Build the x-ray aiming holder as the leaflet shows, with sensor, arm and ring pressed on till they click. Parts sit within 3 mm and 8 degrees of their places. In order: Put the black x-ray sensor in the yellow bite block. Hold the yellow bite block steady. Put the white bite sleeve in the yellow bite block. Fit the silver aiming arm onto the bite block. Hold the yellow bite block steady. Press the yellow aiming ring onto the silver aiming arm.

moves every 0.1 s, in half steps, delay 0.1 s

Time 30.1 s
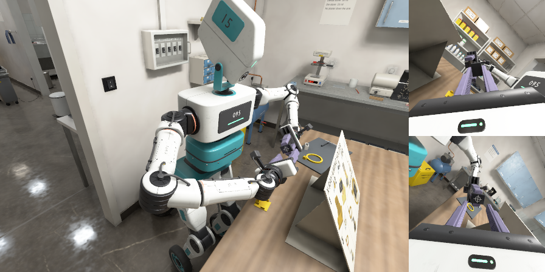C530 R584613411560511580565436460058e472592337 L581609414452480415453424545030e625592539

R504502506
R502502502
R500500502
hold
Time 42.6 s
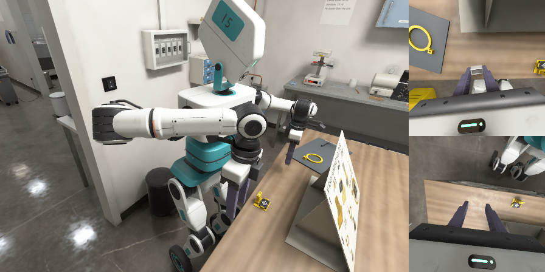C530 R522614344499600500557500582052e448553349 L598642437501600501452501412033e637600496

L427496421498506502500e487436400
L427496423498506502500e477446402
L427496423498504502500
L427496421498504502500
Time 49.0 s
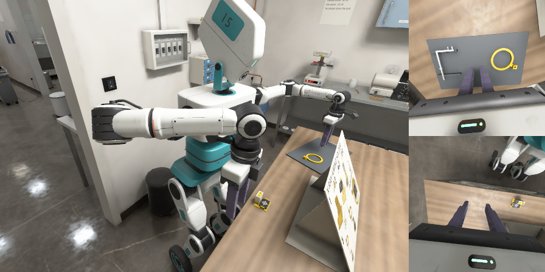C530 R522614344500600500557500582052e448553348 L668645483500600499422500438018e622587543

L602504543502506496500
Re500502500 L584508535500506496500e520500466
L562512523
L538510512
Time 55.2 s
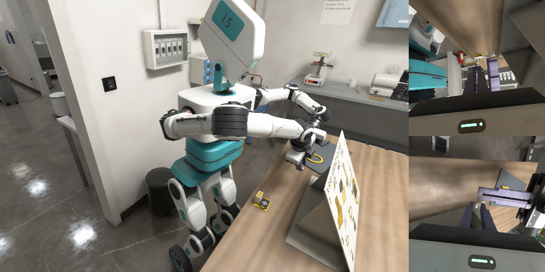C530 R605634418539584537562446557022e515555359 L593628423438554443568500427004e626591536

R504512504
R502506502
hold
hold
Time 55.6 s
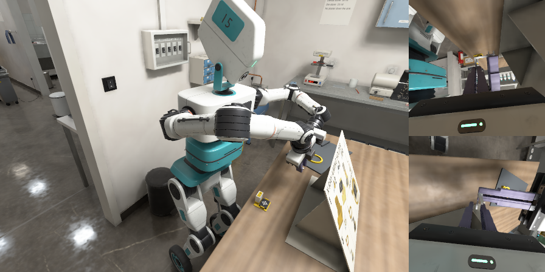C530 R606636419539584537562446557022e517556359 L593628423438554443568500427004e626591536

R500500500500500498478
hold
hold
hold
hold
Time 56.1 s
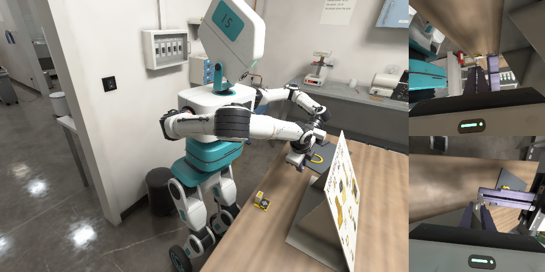C530 R606636419540584537561445557016e517556359 L593628423438554443568500427004e626591536

hold
hold
hold
L500500500500500500514
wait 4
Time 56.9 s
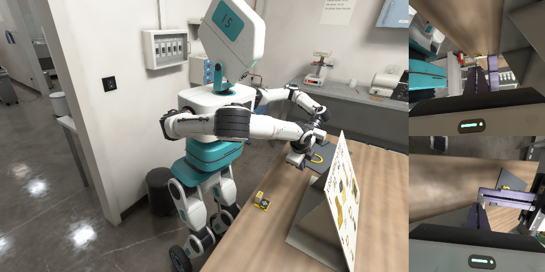C530 R606636419540584537561445557004e517556359 L593628423438554443568500427007e626591536

hold
L502498502
L508492508
R494500496500502502500 L516486516498500498500
R482500490496502506500 L526480524
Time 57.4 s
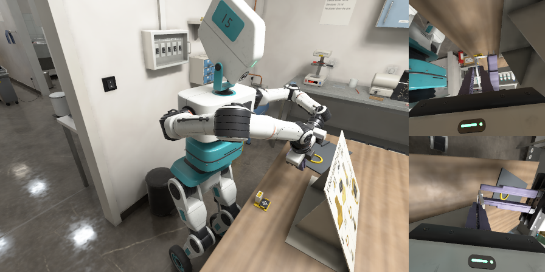C530 R606636419540584537561445557004e517556359 L594628424438554443568500427018e626591537

R462498480496510512500 L534482530498506490510
R444496469496524522500e474454508 L540490538496514478500
R430498463500542532500e470442518 L544506542492524464500
R424498461506562538500e470438526 L544522544490536452500
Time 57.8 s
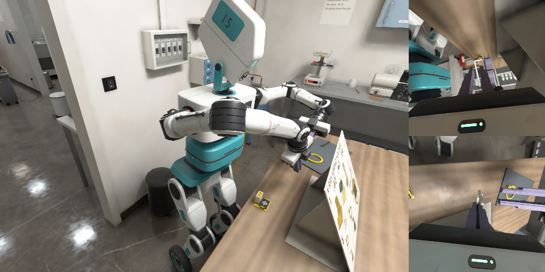C530 R599636414535588531571453552004e513550360 L601624431441559445564493423018e623588541

R424498461508578540500e470440530 L544532544491544446500
R428498461508588538500e474442536 L546538544493548442500
R432500463508594536500e478444542 L546540544495552442500
R436500467506596534500e482448548 L546538546497556446500
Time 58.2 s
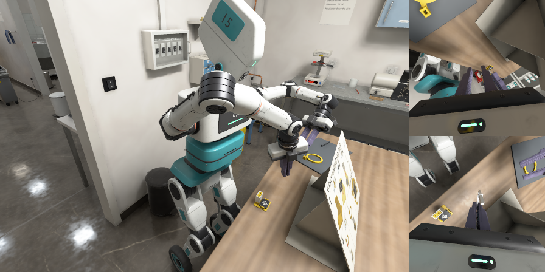C530 R582635406523595519597476501004e505537366 L611631441452577457529468410028e623588542

R440500469504596530500e485452552 L546536546501560448500
R444500469502596526500 L546536546504562450500
R448500471500598522500e488474532 L546536546506564454500
R454502476498600520500e486492504 L548536546510566458500
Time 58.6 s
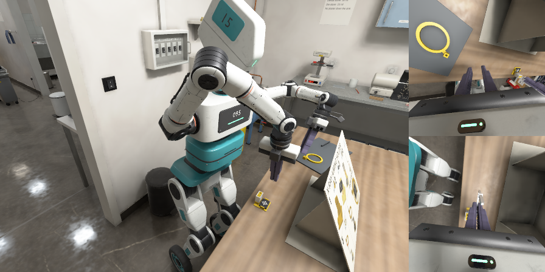C530 R569635399512599510575498434004e501526376 L621639451471592475474467409028e624587541

R460502480498600516500e488504486 L546534544514564462500
R468504482498600512500e490504486 L542530542516560466500
R472504486498600510500e492506488 L536524536514550474500
R478504490498600508500e496506490 L526518526510538482500
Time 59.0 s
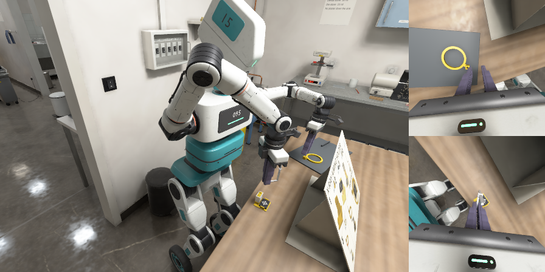C530 R560636394504600503508503400004e498525375 L631646461491599493427489432028e625588539

R486504492498600506500e498504494 L516510514506524488500
R492506494498602504500e502500502 L506504506504510494500
R494508498498602502500e504500502
R498508500500602500500e506498504
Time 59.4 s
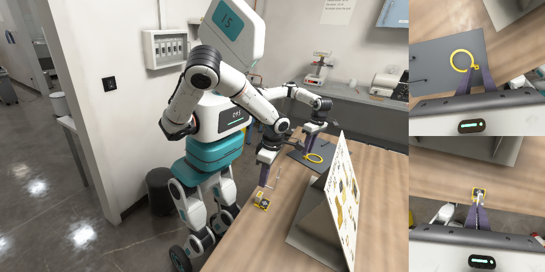C530 R557637392500600500437500423004e498526374 L634649465500600500415500448028e625589539

R500508500500600500500e506500504
R500510500500600500500e506502502 L500500500
R500512500500600500500e506502500
R500512500500598500500e508500502
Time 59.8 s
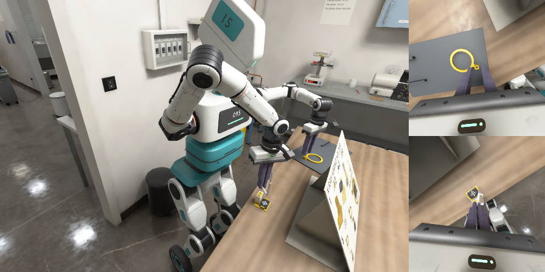C530 R557639392500600500401500488004e499526375 L634649465500600500415500448028e625589539

R500512500500586500500e510502504
R500514500500566500500e510498512
R500514500500542500500e512496516
R500510500500520500500e508498510
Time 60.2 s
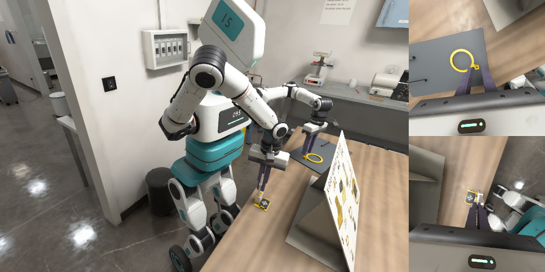C530 R556642392500600500413500550004e501526376 L634649465500600500415500448028e625588539

R500506500500508500500e504500504
Re502500500
hold
hold
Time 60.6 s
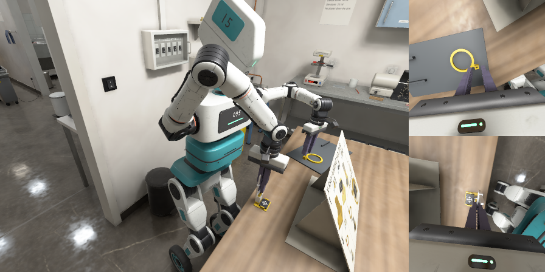C530 R556643392500600500419500558004e502526378 L634649465500600500415500448028e625588539

hold
R500502500
R500506498
R500510498
R502512500502502500500
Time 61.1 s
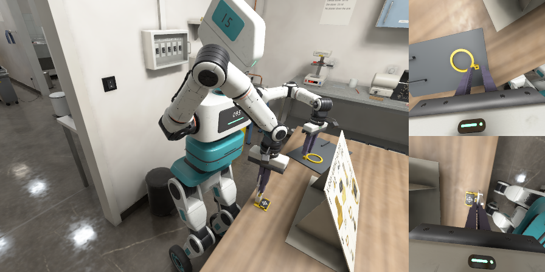C530 R557644391500600500419500558004e503526377 L634649465500600500415500448028e625588539

R500514500
R500512500
R500510500
R500506500
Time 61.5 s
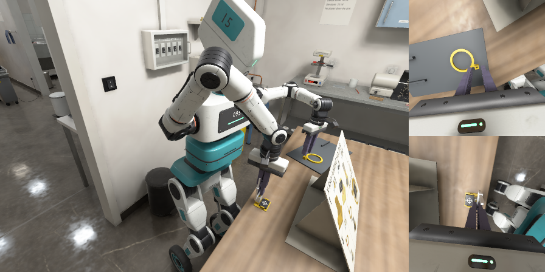C530 R557647391500600501419499559004e504527377 L634649465500600500415500448028e625588539

R500504500
hold
hold
hold
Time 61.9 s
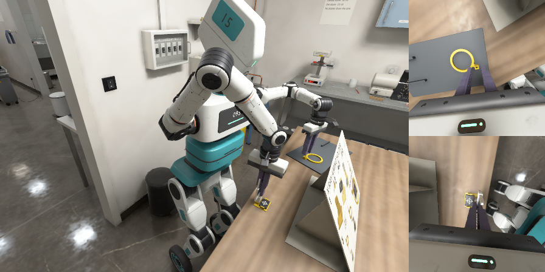C530 R557648391500600501419499559004e505528377 L634649465500600500415500447028e625588539

R500504500
R500508500
R500516500
R500524500
R500528500
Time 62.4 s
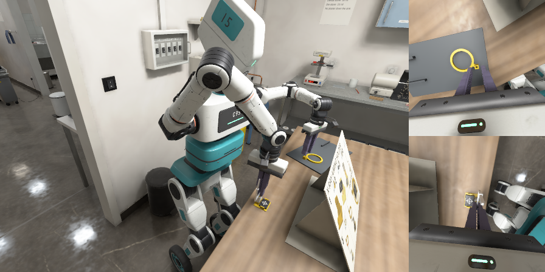C530 R557648391500600501419500559004e505528377 L634648465500600500415500448028e625588539

R500528500
R500530500
R500528500
R500522500
R500514500
R500506500
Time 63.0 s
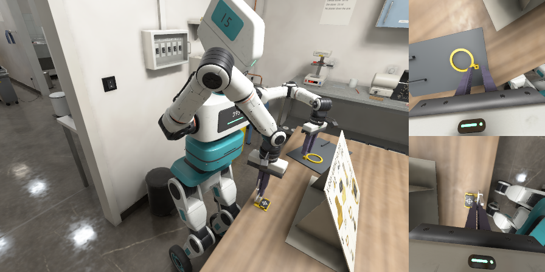C530 R557648391500600501419500559004e506528377 L634649465500600500415500448028e625588539

R500500500502498502514
R500498500
R500498500500500500500
hold
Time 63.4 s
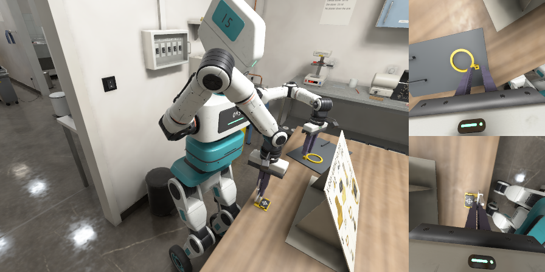C530 R557648391499600501419499558004e505528377 L634649465500600500415500447028e625588539

hold
hold
hold
hold
R500492502
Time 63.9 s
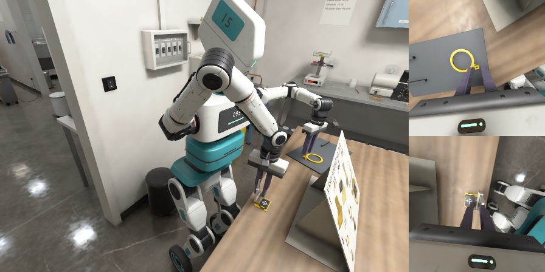C530 R557648391500600501419499558018e505528377 L634649465500600500415500447028e625588539

R502484502 L500502500
R502470504 L500508500
R498458506 L500516500
R482452506 L500524500
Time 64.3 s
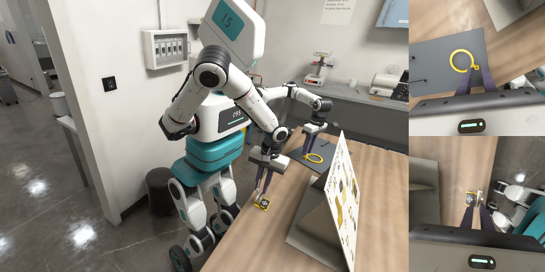C530 R557643392500600501419499558018e503527377 L634650465500600500415500448028e625588539

R464452504 L500528500
R442456501e424486483 L500522500
R424464495e406502457 L500514500
R412470487e395520439 L500508500
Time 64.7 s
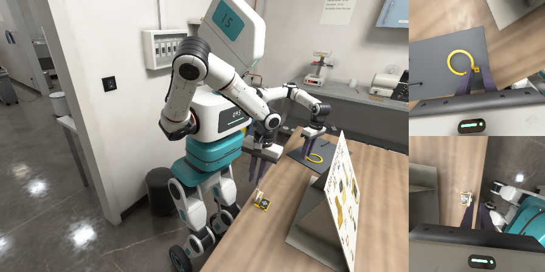C530 R547633393500600501419499558018e491522376 L634655465500600500415500447028e625589539

R406474479e387538433 L500502500500500500472
R408480469e383558431 L500500500
R412484457e383576435
R419488445e389594441
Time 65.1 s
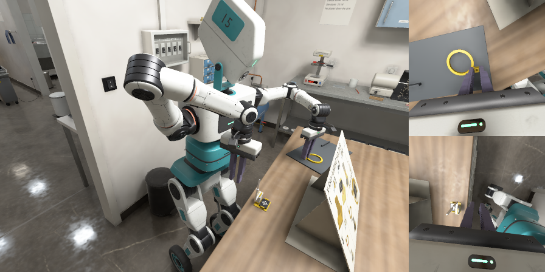C530 R527627387501600501419500558018e465530362 L634655465500600500415500447013e624589540

R425494435e396608451
R437500423e412610465
R447506415e428592483
R457510408e446578493
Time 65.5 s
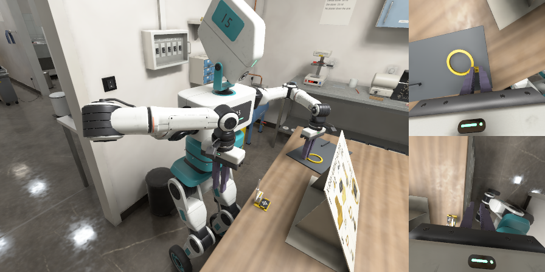C530 R513626372501600502419500558018e442553351 L634655465500600500415500447013e624589540

R467514406e462562498
R477516408e476542500
R485516416496500502500
R491514434
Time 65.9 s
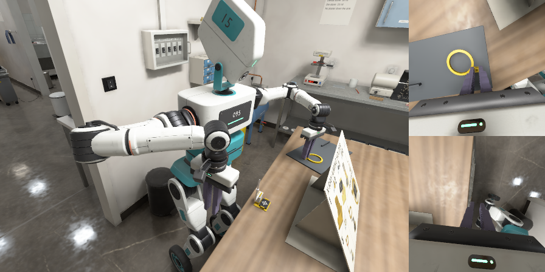C530 R506629352500600502419499558018e432568351 L634655465500600500415500447013e624589540

R494510454
R498506476
R500504492
R500500498
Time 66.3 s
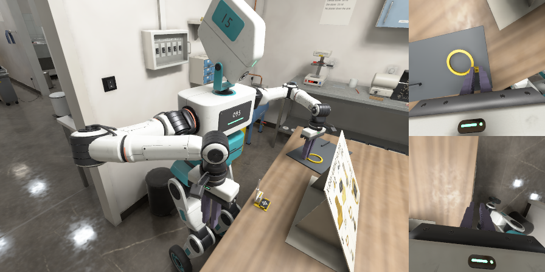C530 R505631344500600501419499558018e431570350 L634655465500600500415500447013e625589540

hold
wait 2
L500494500
L500488500
L498478498
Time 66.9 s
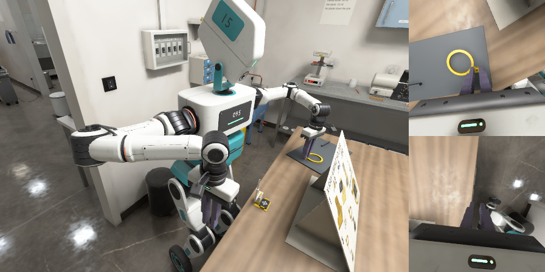C530 R505631344500600500419500558018e431570350 L634655465500600500415500447013e625589540

L494468496
L480462486500498500500
L466460476500496500500e516494476
Re500498500 L446464461502494500500e524494458
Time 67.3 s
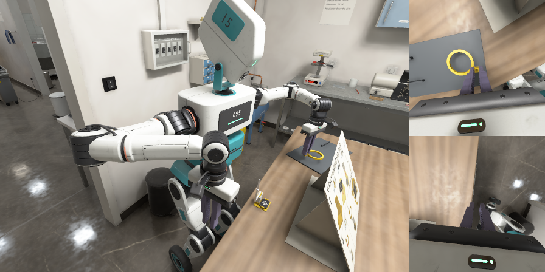C530 R505631344500600500419500558018e431570350 L632647463500600500416500446013e625589538

L431470449500492500500
L423472441500490500500
L421472439500490502500
L421472437500490502500
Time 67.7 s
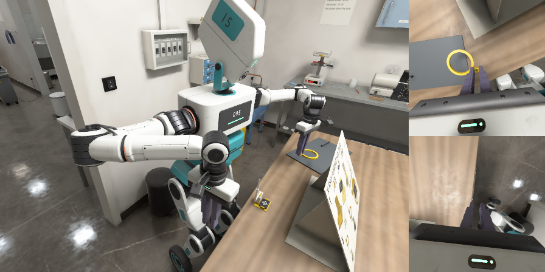C530 R505631344500600500419500558018e431569350 L616640451501600500419501441013e632588525

Re500502500 L421472435500490502500e523484394
L421470433500490502500
L423470433498490502500
L425472431498490502500e493456394
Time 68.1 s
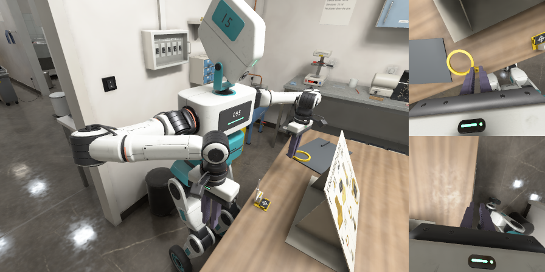C530 R505631344500600500419500558018e431570350 L599634437500600501424501435013e638585501

L427472431500490500500e483450392
L427470429500490500500e475460394
L427472427498490502500
L429472427498490502500
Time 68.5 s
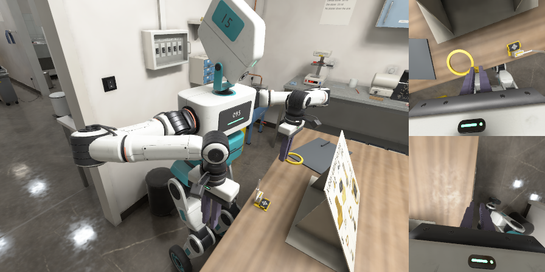C530 R505631344500600500419500558018e431570350 L583628421501600501429501430013e634576477

R500500500 L429472427498492500500
L431472425498492500500
L433472423498490500500e439450429
L435470421498490500500e435448437
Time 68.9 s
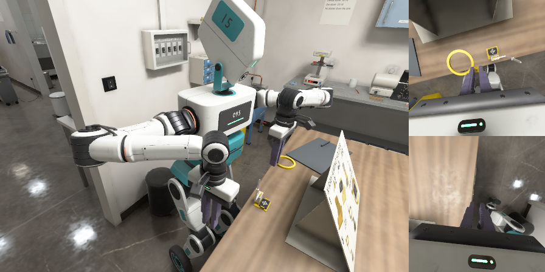C530 R505631344500600500419500558018e431570350 L568621405500600501434501425013e624570456

L437470421498490502500e431462439
L443478425498492502500e433480443
L449484433498492500500
L461490450496494500500
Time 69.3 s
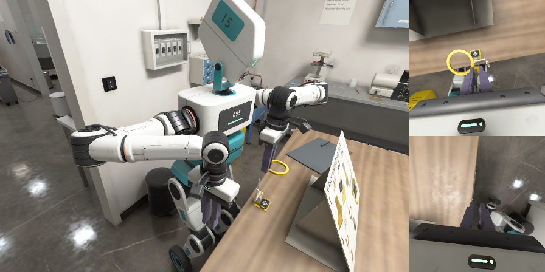C530 R505631344500600500419500558018e431570350 L554616388500600501440501420013e608561441

L476498468496496500500
L490504484
L498506494
L500504498
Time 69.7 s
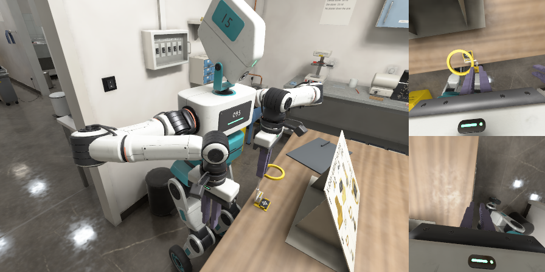C530 R505631344500600500419500558018e431570350 L550616382500600500442500419013e601560436

hold
hold
L500504500
L500508500
L500510500
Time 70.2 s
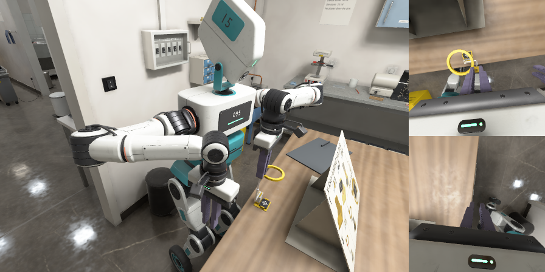C530 R505631344500600500419500558018e431570350 L550617382500600500442500419013e601561436

L500512500
L500514502
L500514502
L500510500
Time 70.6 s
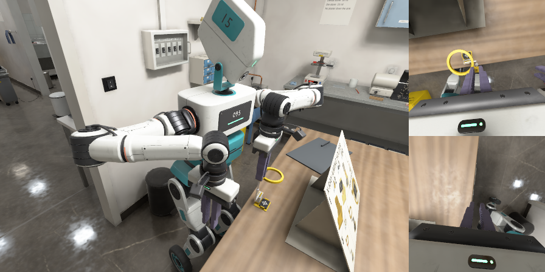C530 R505631344500600500419500558018e431570350 L549619382500600500442500419013e601562436

L500506500
hold
L502502500498500500500
hold
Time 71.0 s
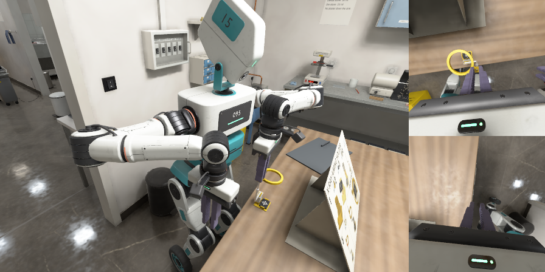C530 R505631344500600500419500558018e431570350 L550621382500600500442500419013e602563435

L500500500
hold
hold
L500506500
L500516500
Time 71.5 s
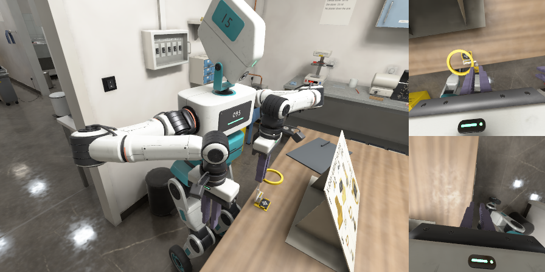C530 R505631344500600500419500558018e431570350 L550621382500600499442499419013e602563436

L500528500
L500532500
L500532500
L500530500
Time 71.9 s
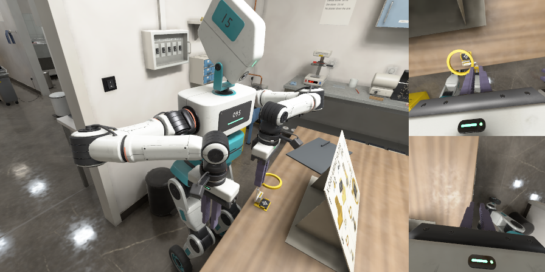C530 R505631344500600500419500558018e431570350 L550627382500600499442499419013e603565435

L500524500
L500520500
L502520500
L504522502
